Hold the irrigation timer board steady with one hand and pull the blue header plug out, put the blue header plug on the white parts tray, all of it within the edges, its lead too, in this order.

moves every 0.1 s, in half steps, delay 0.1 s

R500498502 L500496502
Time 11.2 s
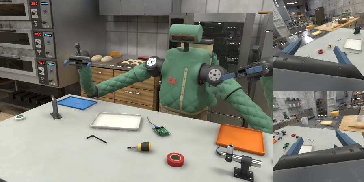C518 R421564535507507400401491493110e414648680 L597555461413507452458541581110e700662507

Re494488511
Re486464529
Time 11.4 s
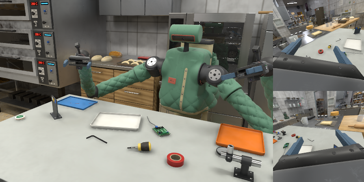C518 R422564535507507400401492493110e414648679 L597555461413507452458541581110e700662507

Re482450541 L501498504
Re482444541
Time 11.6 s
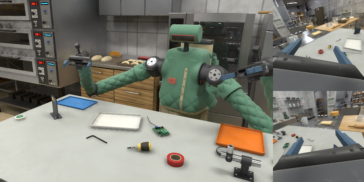C518 R421564535507507400401491493110e413644683 L597555461413507452458541581110e700662507

Re484444540
Re485446536
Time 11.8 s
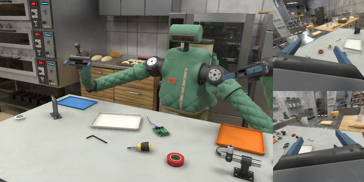C518 R422564535507507400401491493110e411637688 L597555461413507451458541581110e700662507

Re488448531
Re490450529
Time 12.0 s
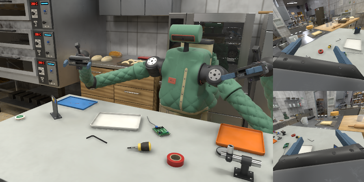C518 R421564535507507400401491493110e409631693 L597555461413507451458541581110e700662507

Re491448526
Re492452522
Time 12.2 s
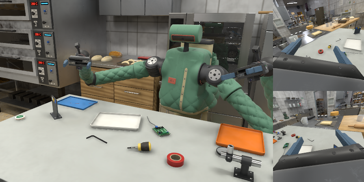C518 R421564535507507400401492493110e408625697 L596555461413507451458541581110e700662507

Re494454520
Re495458515
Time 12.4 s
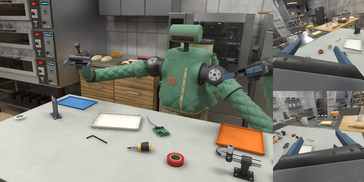C518 R421564535507507400401491493110e407619700 L596555461413507451458541581110e700662507

Re495458517
Re496460511
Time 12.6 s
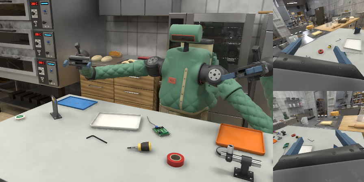C518 R421564535507507400401491493110e407614703 L596555461413507451458541581110e700662507

Re497464507
Re498464509
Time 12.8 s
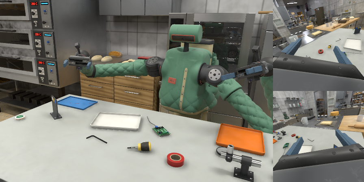C518 R421564535507507400401491493110e406609705 L596555461413507451458541581110e700662507

Re498464509
Re498468509
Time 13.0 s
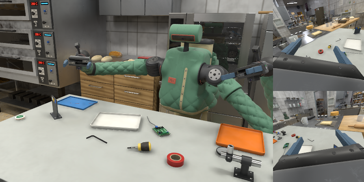C518 R421564535507507400401491493110e406605707 L596555461413507451458541581110e700662507

Re498470502
Re499470504
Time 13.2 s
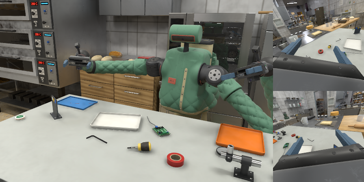C518 R421564535507507400401492493110e406601709 L596555461413507451458541581110e700662507

Re499466506
Re499472504
